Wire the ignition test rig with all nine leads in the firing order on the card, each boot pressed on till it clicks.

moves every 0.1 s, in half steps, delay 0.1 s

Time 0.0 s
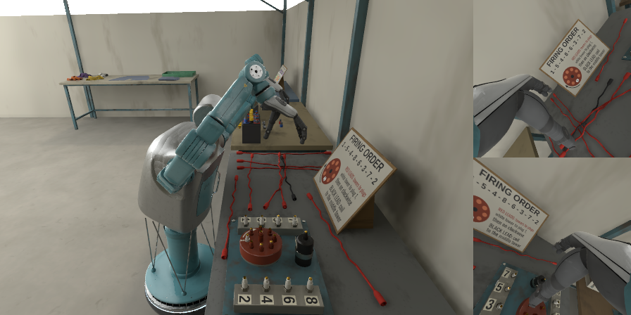C524 R537578468500600500595500470096t515488623i521606624m504606625e469577442 L543583592500600500405500530096t515512623i521394624m504394625e518586651

hold
R499496501 L500496500
R496484502e511498503 L497486500e496486502
R496470502e516492504 L496472502e492474500
R496458502500500497500e514482508 L493460502500500497500e492464500
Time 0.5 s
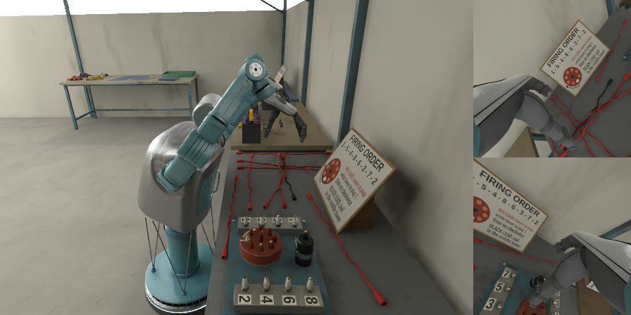C524 R536575468500600500595500470096t515488623i521606624m504606625e471575443 L543580592500600500405500530096t515512623i521394624m504394625e517583651

R496452502e512472514 L496450502e493458496
R497446500e510466518 L497446500e494454492
R499450499e506464517 L500452500e494456494
R500454500e503462517 L500454500e493458496
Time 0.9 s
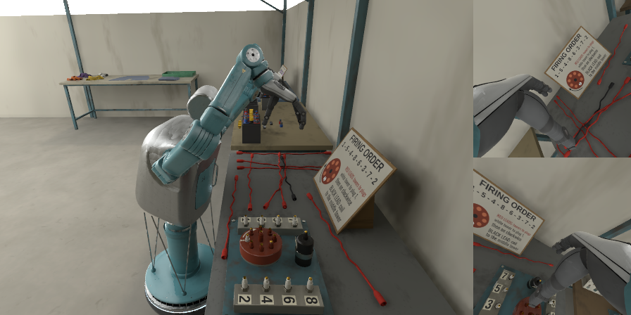C524 R535564468501600500595499470096t515488623i521606624m504606625e473569446 L542569592501600500405501530096t515512623i521394624m504394625e516574649

R501460501e500464514 L500458500e493460499
R501460501e499464513 L500460500e493462499
R500458500e499464513 L500460500e493462499
R500458500e500464514 L501458501e494460497
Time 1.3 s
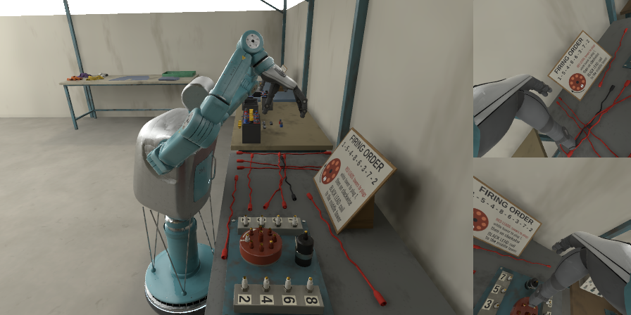C524 R535555469501600500595499470096t515488623i521606624m504606625e472561449 L542560592501600500405501530096t515512623i521394624m504394625e514565649

R501460499e500464514 L500458500e494460497
R503460500e500464514 L501460499e494460497
R501458499e500462514 L501458499e496460496
R503458500e500462517 L503456500e496458496
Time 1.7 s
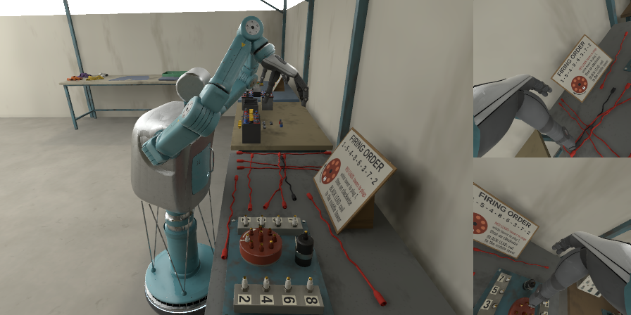C524 R536546468501600500595499470096t515488623i521606624m504606625e473553452 L542551592501600500405501530096t515512623i521394624m504394625e513556648

R501460499e500464514 L503460500e494460497
R503462500e502466516 L503462500e494462497
R504466498e505470515 L504466498499500501500e497464497
R504476498499500501500e504476507 L504474498e496470502
